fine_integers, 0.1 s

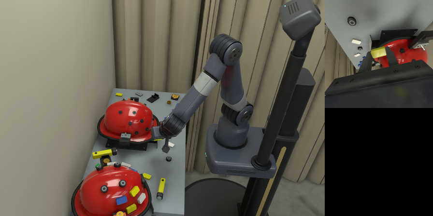R 405 103 137, 29 -50 -82, 92 39 9, 37. Base. Camera 362 1166 1125, 2 -79 -61, -100 -7 5
40520,10275,13693,14402,21210,-3537,3692,0,0,0

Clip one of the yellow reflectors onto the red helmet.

42295,8918,15657,12598,20895,-4116,0,-14,-10,1
